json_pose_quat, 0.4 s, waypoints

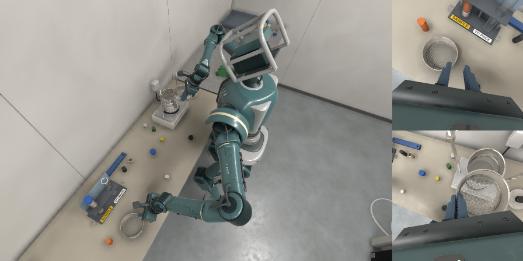R 368 -11 245, 39 26 -88, 52 -86 -2, 3. L 270 587 90, 53 19 -82, 33 -94 -1, 30. Base. Camera -27 731 1085, 22 -55 -81, -90 -43 4
{"right": {"position": [0.368, -0.011, 0.245], "rotation": [0.073, -0.935, -0.258, -0.230], "gripper": 0.003}, "left": {"position": [0.270, 0.587, 0.090], "rotation": [0.054, -0.942, -0.157, -0.292], "gripper": 0.030}, "base": [0.000, 0.000, 0.000]}

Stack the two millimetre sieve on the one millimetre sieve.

{"right": {"position": [0.374, -0.009, 0.238], "rotation": [0.078, -0.925, -0.290, -0.231], "gripper": 0.000}, "left": {"position": [0.269, 0.587, 0.091], "rotation": [0.054, -0.943, -0.151, -0.291]}, "base": [-0.001, 0.000, 0.000]}
